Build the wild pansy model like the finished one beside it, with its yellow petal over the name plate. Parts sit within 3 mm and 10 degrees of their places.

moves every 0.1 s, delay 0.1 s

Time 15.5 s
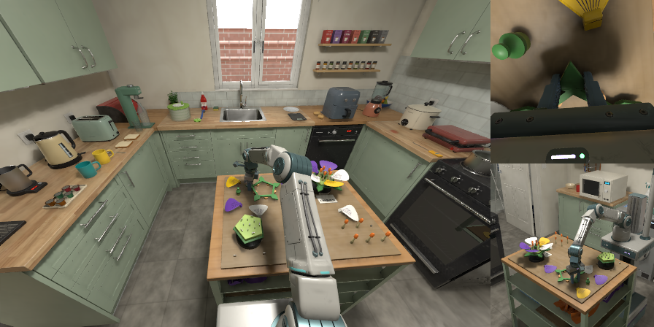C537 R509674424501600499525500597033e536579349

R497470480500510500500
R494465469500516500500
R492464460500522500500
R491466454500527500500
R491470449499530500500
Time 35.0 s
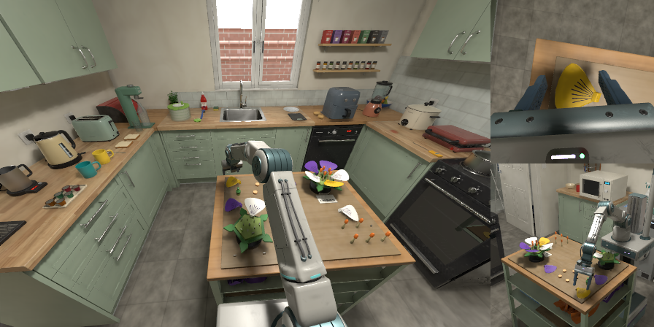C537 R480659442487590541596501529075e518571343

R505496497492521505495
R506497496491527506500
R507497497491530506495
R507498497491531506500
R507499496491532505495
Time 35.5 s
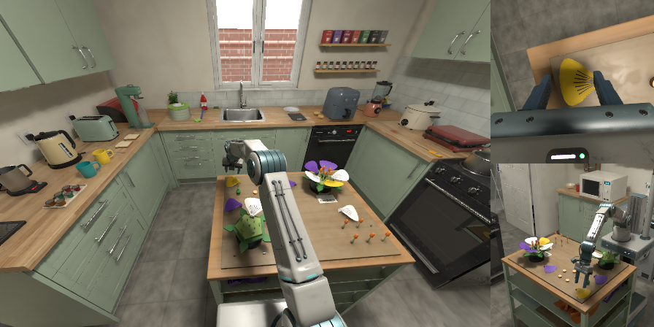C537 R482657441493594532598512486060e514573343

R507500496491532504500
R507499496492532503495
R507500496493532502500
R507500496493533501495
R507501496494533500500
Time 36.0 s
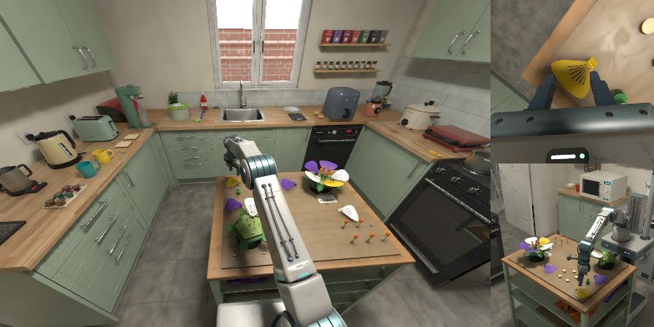C537 R486656439502598519572512432050e509579345

R507501497495533500495
R507501497495532499500
R507502496496531498495
R507503496497528497500
R506502496498523498500
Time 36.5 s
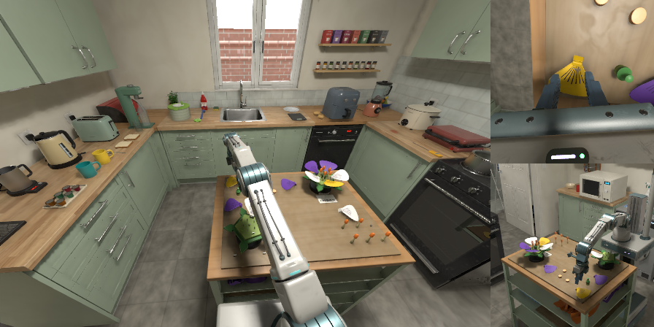C537 R490657437511599505520503402035e506590349

R505503498498516498500
R504502499499510498500
R502502499500505499500
hold
hold
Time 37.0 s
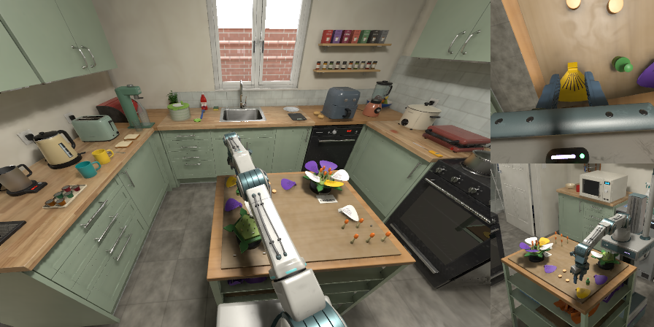C537 R492658436515599499492500400035e506597351

hold
R501508500
R503517500499500500497
R504526501
R504531501500500499500
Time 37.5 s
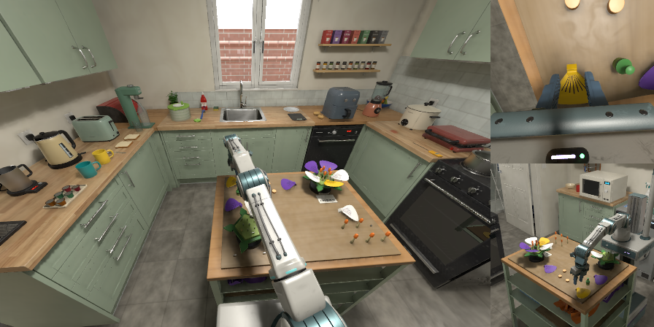C537 R493661436515599499492500400035e506598351

R504526500500499499497
R503517500
R502508500500500500497
hold
hold
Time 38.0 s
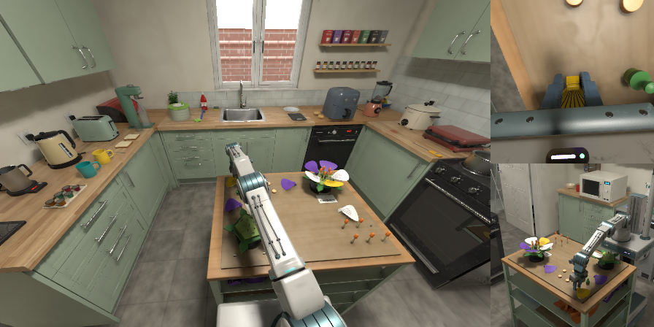C537 R494673436516599498493499400026e506602352

R500500500500500500497
hold
R500500500500500500497
hold
R500499500500500500497
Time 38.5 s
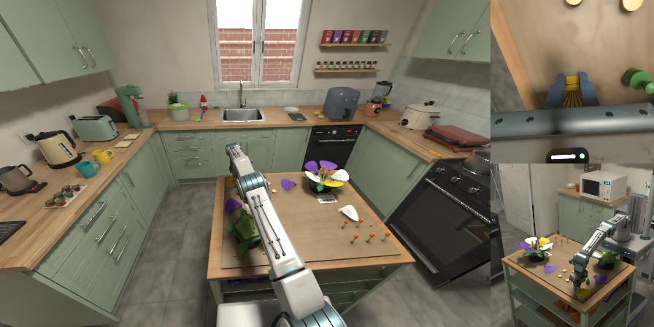C537 R494673436516599498493500400020e506602352

hold
hold
hold
R500493500
R501486499500499500500
R502478495500495500500
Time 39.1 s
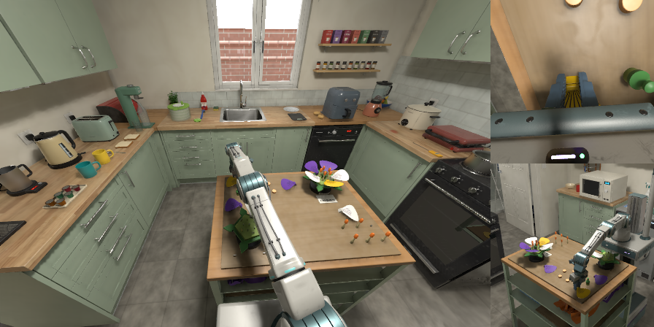C537 R494672436516599498493499400019e506602352

R502473490498490500500
R503467481497481499500
R506465474495473498500e504444479
R507466469494467497500e508446476
R508471469494465497500e509452476
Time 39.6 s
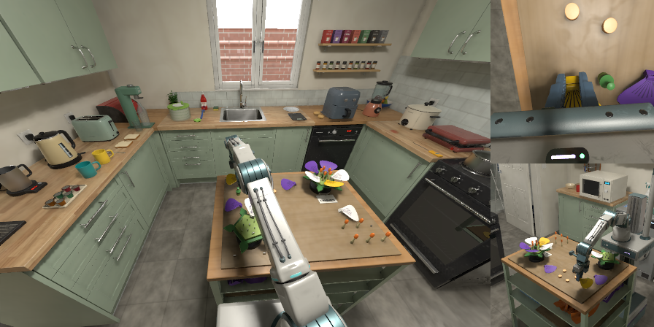C537 R496657428518598499520495402019e506581345

R507477470493465498500e508459476
R507479470492465498500e509465477
R508482470492465497500e510469478
R507484470492465497500
R507486470491465497500
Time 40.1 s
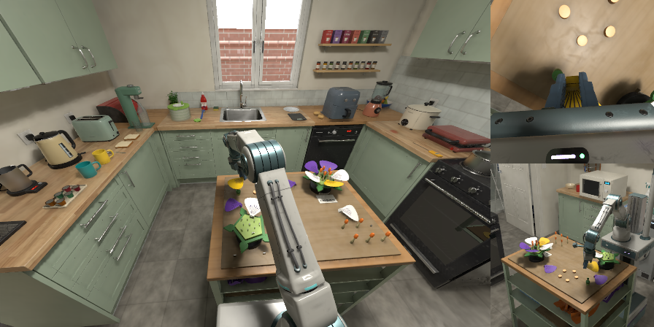C537 R500644412523597500575482436019e511559332

R507488471491465497500
R507489471491465497500
R507490470490465497500
R507491470490466497500
R507493471489466497500
